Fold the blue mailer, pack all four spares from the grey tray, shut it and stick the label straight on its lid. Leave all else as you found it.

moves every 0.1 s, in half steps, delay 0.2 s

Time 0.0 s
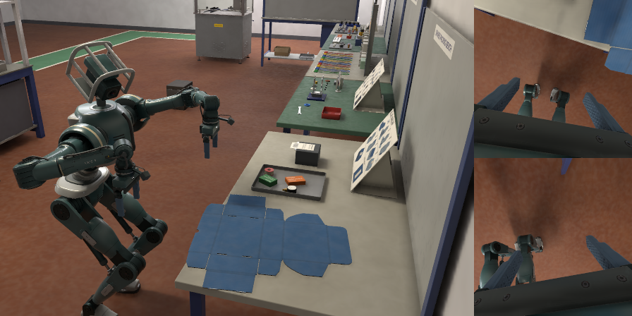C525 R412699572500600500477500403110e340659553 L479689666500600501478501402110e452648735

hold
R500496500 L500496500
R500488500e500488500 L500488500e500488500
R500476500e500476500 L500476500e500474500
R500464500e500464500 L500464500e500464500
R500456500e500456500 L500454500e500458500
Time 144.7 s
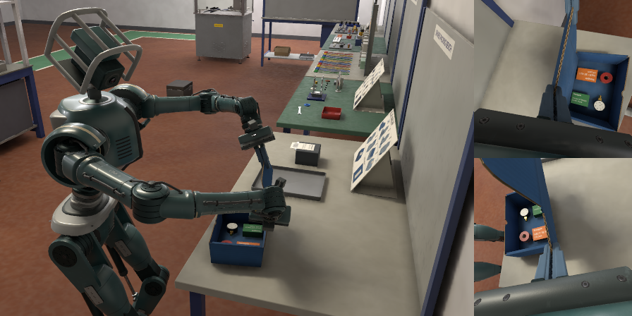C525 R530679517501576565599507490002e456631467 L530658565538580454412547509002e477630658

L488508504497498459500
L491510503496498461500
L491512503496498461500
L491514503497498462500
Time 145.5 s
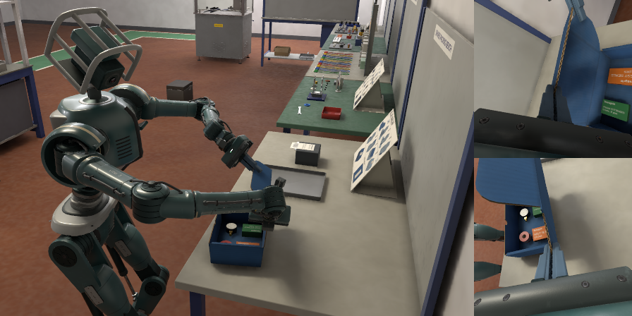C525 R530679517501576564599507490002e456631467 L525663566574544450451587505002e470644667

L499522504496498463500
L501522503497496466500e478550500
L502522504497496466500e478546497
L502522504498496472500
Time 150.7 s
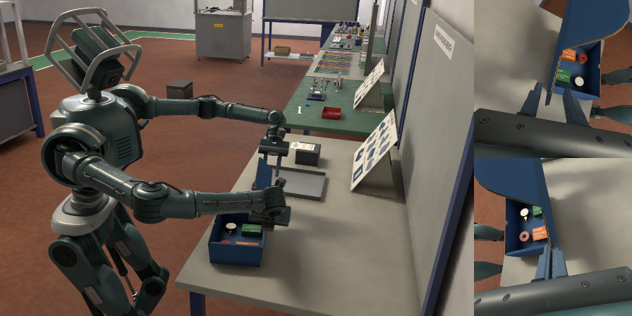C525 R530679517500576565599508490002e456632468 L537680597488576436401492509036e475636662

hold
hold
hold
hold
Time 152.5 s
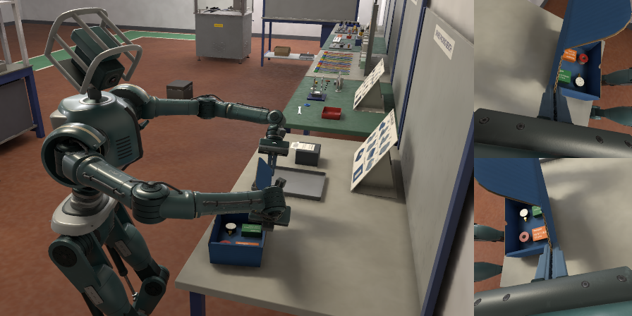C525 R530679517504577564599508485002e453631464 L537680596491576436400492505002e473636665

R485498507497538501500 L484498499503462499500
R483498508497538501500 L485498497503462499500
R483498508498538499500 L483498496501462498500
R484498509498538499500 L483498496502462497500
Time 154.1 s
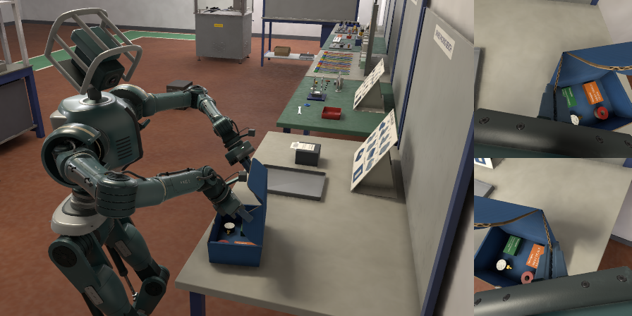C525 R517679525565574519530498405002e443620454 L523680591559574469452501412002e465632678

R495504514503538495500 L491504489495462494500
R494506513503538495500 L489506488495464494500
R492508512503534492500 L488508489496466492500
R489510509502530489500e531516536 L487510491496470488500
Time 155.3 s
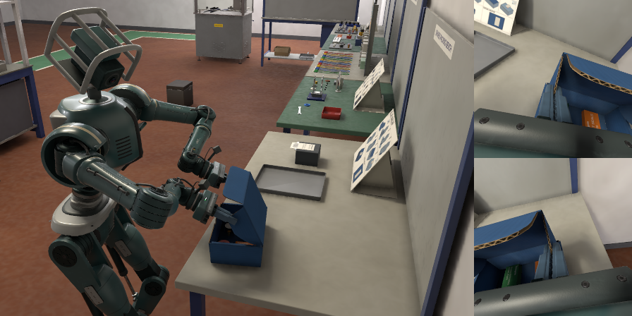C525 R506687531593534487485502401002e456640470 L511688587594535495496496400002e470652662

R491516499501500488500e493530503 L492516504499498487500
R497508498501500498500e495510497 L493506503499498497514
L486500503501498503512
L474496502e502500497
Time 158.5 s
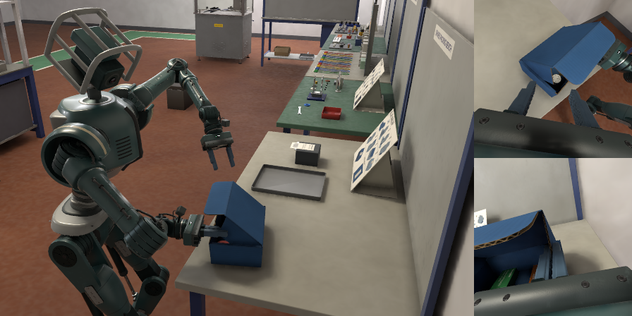C525 R501696531599499489489502401002e450660472 L495675600524577441408499461063e446606691

L502500448518534502510
L500500447518534502500
L501500445516532501509
L501500445517532500500
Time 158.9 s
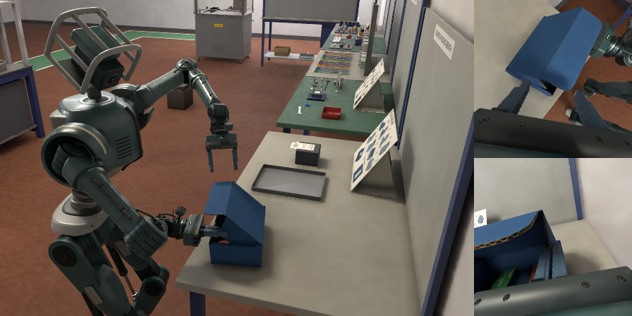C525 R501696531599499489489502401002e450660472 L495674589508585448401500485081e459604680

L505502440520526499506
L509502426524518500500e554470394
L509502426523508499500e542470393
L507502440518504498500e527474412
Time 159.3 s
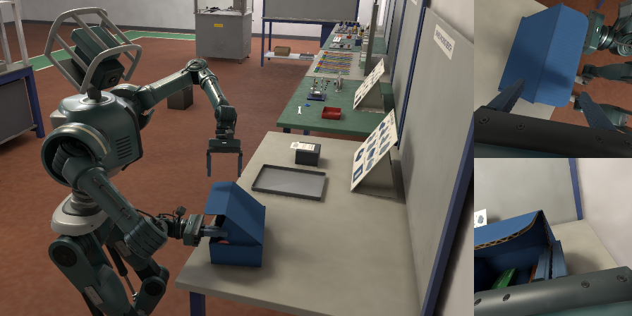C525 R501696531599499489489502401002e450660472 L496674577497591459400500507096e470600662

L505502465511500498500e515488447
L505500486e506496477
hold
hold
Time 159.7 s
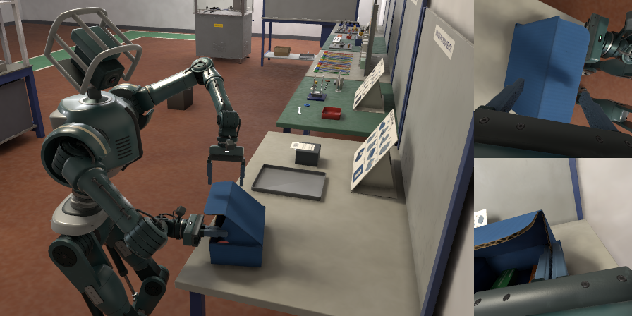C525 R501696531599499489489502401002e450660472 L497674566497596471400500510096e474596649

L500500500
L501506496
L504516491502502501500
L505526486504502501500
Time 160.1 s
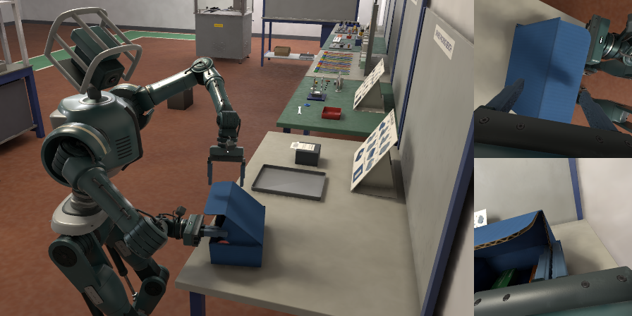C525 R501696531599499489489502401002e450660472 L497674566498596471400500509096e475597648

L502534482506502499500
R497502501501502503500 L501532484506502499492
Re493510500 L502526489
R486502503501502503514 L502516497
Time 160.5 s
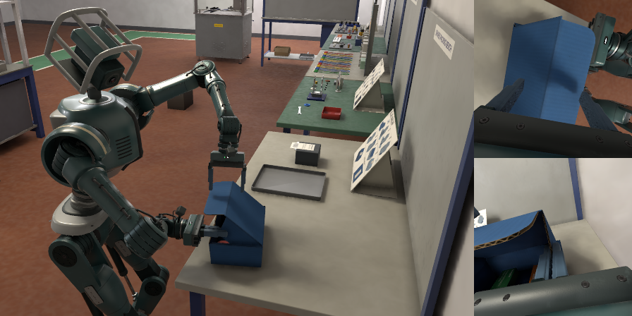C525 R501696531599499489489502401002e450660472 L498680563497596474401500511096e477599643

R468502505501502503512e476528496
R454500507502502501500e464540492
R444498508e454546490
R454498503500498500500e457532485
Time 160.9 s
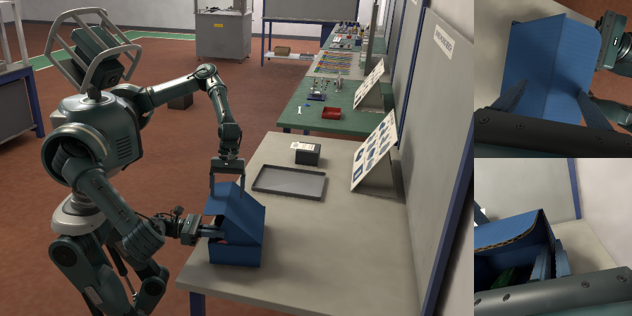C525 R496697532599500487487502401014e445666471 L498683562497597474401500511088e478600642

R476498493501492503500e466506472
R494498484501482506500e472476452
R497496476500474510500
R496496471501468513500
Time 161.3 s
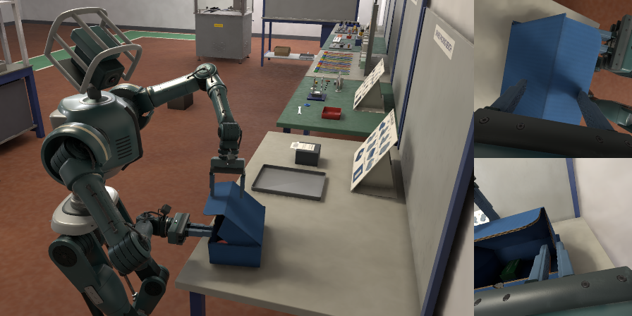C525 R488697531600502491491503400014e437668465 L498683562497597474401500511088e478600642

R495496468504466512500
R495496468503466514500
R495498468503464514500
R496498471504466515507
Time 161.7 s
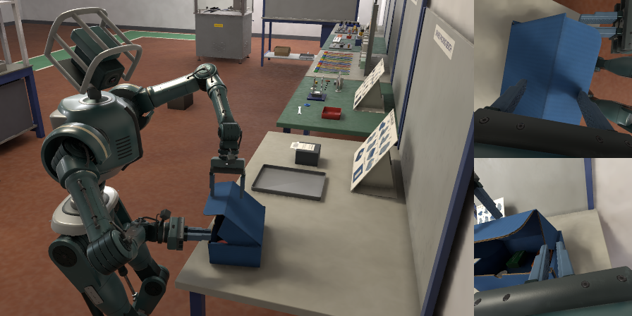C525 R487696525598511514514504401014e427653449 L498683562497597474401500511088e478600642

R500496471505470518500
R509496477506478523515
R518498481508488530500
R525498485509494533511
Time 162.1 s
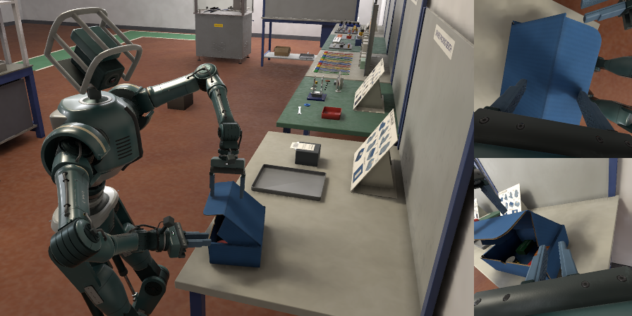C525 R487695518591522536535510407025e414639440 L498683562497597474401500511088e478600642

R527496489510498536500
R528496488508500537511
R528496488510498536500
R527496489510498536511e522460503
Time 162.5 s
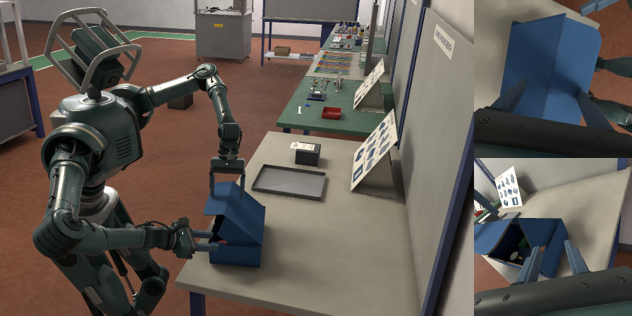C525 R493694515581541542534525409045e413632439 L498683562497597474401500511088e478600642

R528496490511500537500e533452508 Le500500500
R526498494511500534511e543444515
R523498491508500530500e544438518
R518498491506500526500e540438520
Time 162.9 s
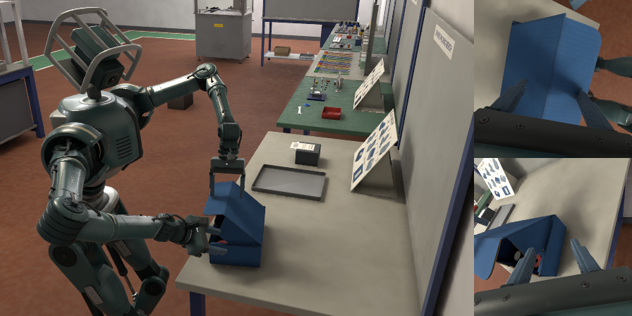C525 R499693513568557546526540412065e419622440 L498683562497597474401500511088e478600642

R516496491506500519500e532454520
R511498495e515480510
Re498506499
Re492522494
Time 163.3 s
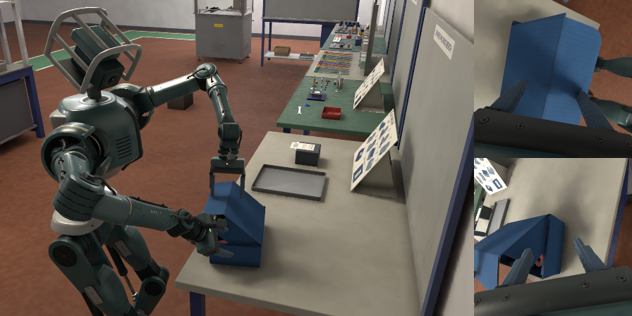C525 R502693511558565549520548414071e425613444 L498683562497597474401500511088e478600642

Re487524491
R500500500e484524489
Re486532493
R501500498e482532490 Le499496497
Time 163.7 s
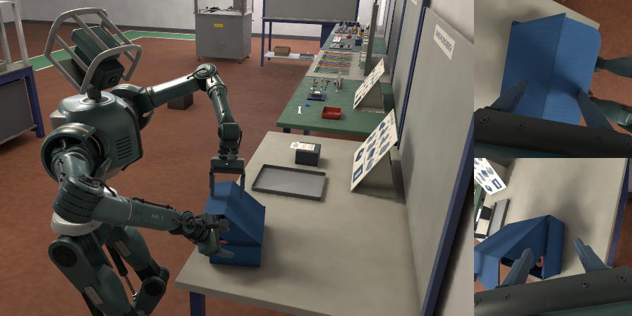C525 R502693511557565549520548414071e423618442 L498683562497597474401500511088e478600642

Re484530491
Re486530493
Re485534494 Le500502500
Re485532497
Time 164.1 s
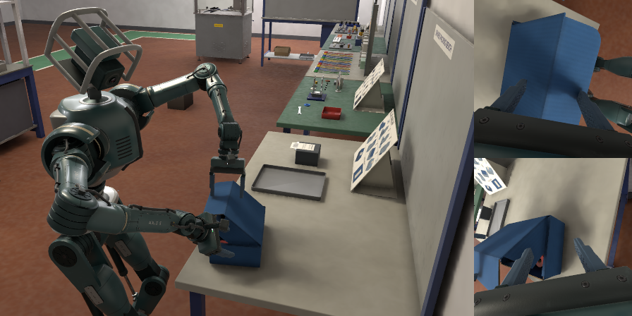C525 R503693511557565550520548414071e419624440 L498683562497597474401500511088e478600642

Re485532497
Re487530498
Re487528498
R501500498500502500510e488526499
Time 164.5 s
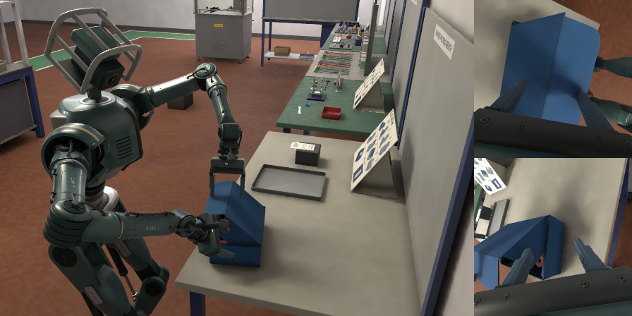C525 R502693511557565550519548414071e416631440 L498683562497597474401500511088e478600642

R512500493502502511500e505518503
R522498489506500526517e528504509
R530496489510498536500e540498513
R531494490510498536505e549494517
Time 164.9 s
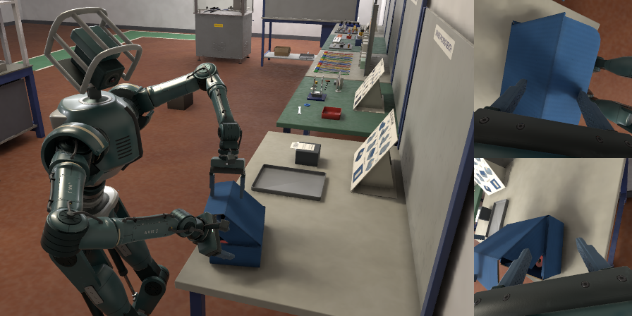C525 R504693510554568550516550415085e417635440 L498683562497597474401500511088e478600642

R532496495508500534500e556496521
R538496502506500533500
R550498522498498530500
R561500542491496528500
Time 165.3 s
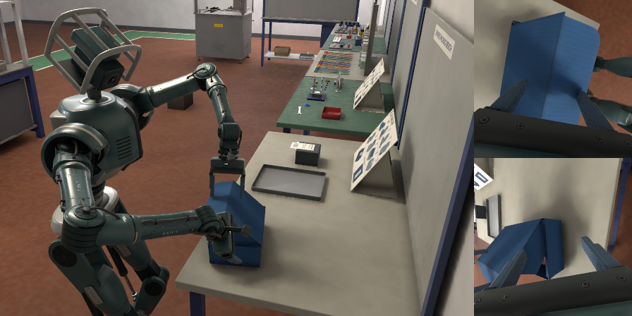C525 R511692509534576555502558418095e429634445 L498683562497597474401500511088e477600642

R572500557485496526500
R576502562481496524500
R570510565481496521500
R561520566483496518500
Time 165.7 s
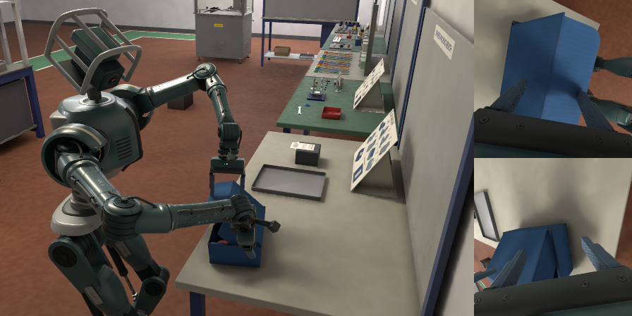C525 R524691518516585550493552415095e451633462 L498683562497597474401500511088e477600642

R543540568485498511500
R523562569487500505500e539518588
R510574570489502502500e526524576
R505574567491502499500e520530567
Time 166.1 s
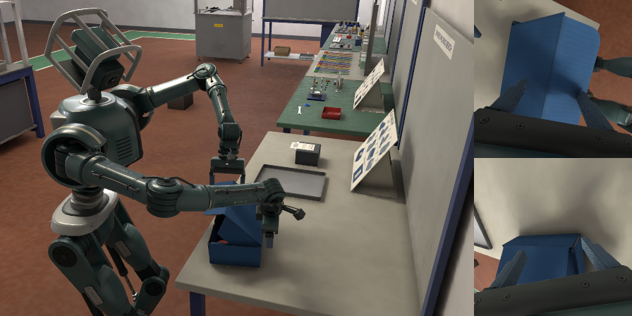C525 R535697533504592540490540409095e465636485 L498683562497597474401500511088e478600642

R499562555494500498500
R490544539496500499500
R487524523
R488516511
